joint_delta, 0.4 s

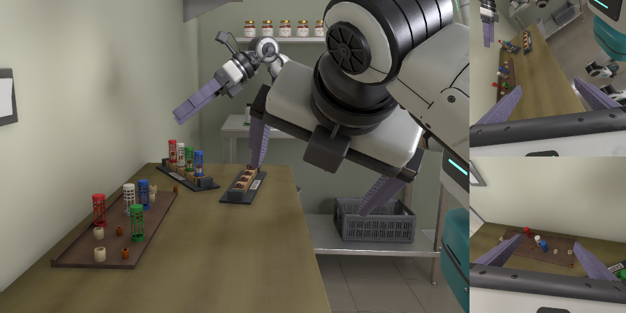R joints 86 33 -44 74 -112 77 20, 705 -187 1070, 70 38 -60, 31 -92 -22, 128. L joints 70 78 -31 105 -46 90 -64, 387 258 1059, 17 -76 -62, -93 8 -35, 128. Torso joints 216. Base. Camera 380 747 1196, 20 -95 -22, -98 -20 0

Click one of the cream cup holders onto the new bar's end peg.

R537445398457388476551500 L500500500499500500500500 B500500500
